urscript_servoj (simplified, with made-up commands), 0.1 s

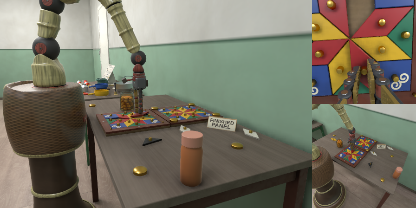R joints 2 13 43 99 0 24 -19, 505 -15 59, 0 0 -100, -30 95 0, 12. Torso joints 315. Base. Camera 524 -1207 371, 6 97 -23, 100 -6 0
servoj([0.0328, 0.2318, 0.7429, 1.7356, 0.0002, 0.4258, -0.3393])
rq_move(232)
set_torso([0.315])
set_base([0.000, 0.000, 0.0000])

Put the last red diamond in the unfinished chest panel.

servoj([0.0320, 0.2340, 0.7421, 1.7335, 0.0009, 0.4272, -0.3389])
rq_move(255)
set_base([0.000, 0.000, 0.0001])
